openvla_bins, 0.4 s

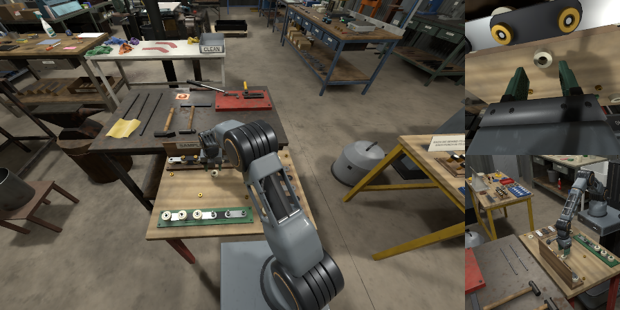R -94 58 828, 1 67 75, 100 -5 3, 54. Base. Camera 724, 0 -66 -75

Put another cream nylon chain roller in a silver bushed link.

128 151 154 128 128 128 147 128 128 128
